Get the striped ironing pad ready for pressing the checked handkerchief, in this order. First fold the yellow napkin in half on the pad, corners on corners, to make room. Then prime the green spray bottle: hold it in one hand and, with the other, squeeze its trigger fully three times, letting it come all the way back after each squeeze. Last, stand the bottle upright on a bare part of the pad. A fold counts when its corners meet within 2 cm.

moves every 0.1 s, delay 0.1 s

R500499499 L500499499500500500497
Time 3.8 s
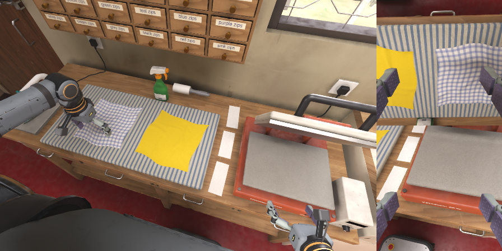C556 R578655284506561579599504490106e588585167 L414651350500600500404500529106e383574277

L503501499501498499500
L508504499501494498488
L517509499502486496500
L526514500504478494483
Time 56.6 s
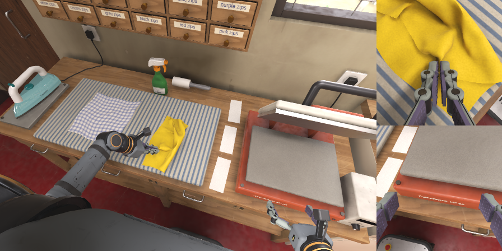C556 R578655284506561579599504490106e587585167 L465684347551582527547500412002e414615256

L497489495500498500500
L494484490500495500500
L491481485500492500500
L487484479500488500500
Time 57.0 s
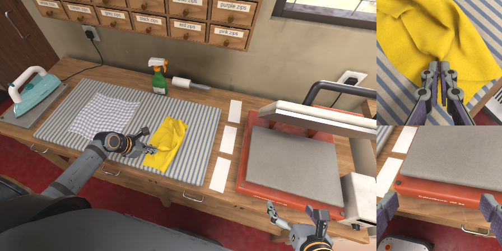C556 R578655284506561579599504490106e587585167 L463680344549582529551500414002e409612254

L484490474500485500500
L483499473500484500500
L484506474500485499500
L486511479500487499500
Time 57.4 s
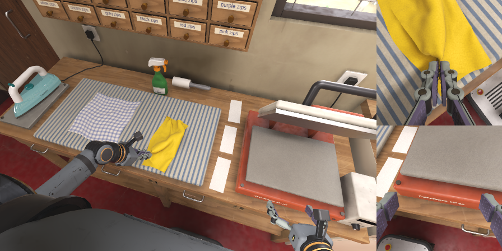C556 R578655284506561579599504490106e588585168 L458679336543582537565500424002e400604246

L489514483500489500500
L492513488500492500500
L494511492
hold
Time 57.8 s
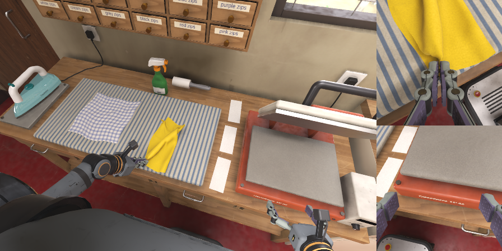C556 R578655284506561579599504490106e587585168 L455683332540582542573500431002e400603241

hold
L500501499500499500500
hold
hold
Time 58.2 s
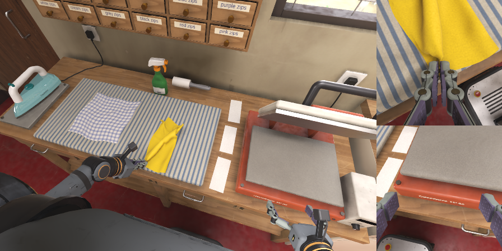C556 R578655284506561579599504490106e587585167 L454684331539582542573500432002e401603241

hold
L500499500500500500519
hold
hold
hold
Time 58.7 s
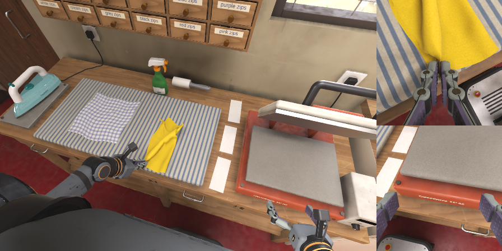C556 R578655284506561579599504490106e587585168 L454684331539582542573500432010e401603241

hold
hold
L500497500500501500500
L500492500
L501483502500504500500
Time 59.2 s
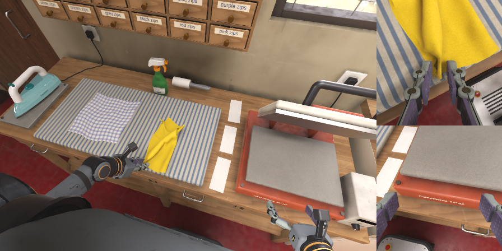C556 R578655284506561579599504490106e587585168 L454683331539582542573500432021e400603241

L502473506500507500500
L507466515500511500503
L513464525500512500503
L523468538500511500506
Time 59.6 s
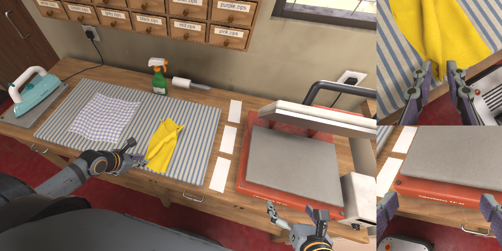C556 R578655284506561579599504490106e587585168 L456675334543582538567500426021e394598249

L532477549500508500500
L540484557500506500504
L546488562
L548490562500502500503
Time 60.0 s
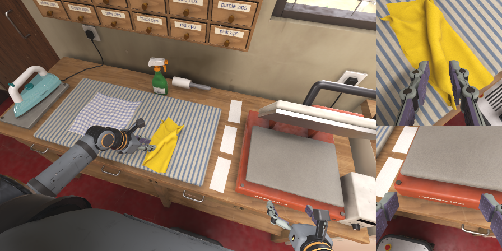C556 R578655284506561579599504490106e588585167 L466668351546582534560500420031e411613259

L547491560500502500500
L541492551
L531493539
L519495525
